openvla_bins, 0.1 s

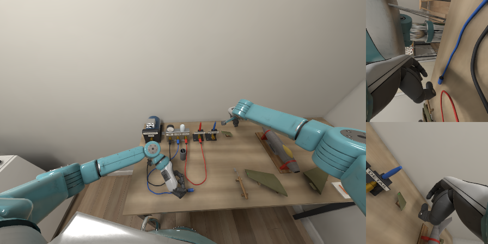R 292 1 700, 34 63 70, -2 -74 68, 8, tips 18 31 106, 18 63 108, 6 44 74. L 11 284 549, 71 46 54, -16 -64 75, 8, tips 18 -30 107, 18 -64 108, 6 -43 74. Base. Head 12 44. Camera 640, 0 -72 -70

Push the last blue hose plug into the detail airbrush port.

128 128 128 128 128 128 19 128 128 128 128 128 128 128 128 128 130 133 131 128 130 127 23 128 128 128 128 128 128 128 128 128 128 128 128 128 128
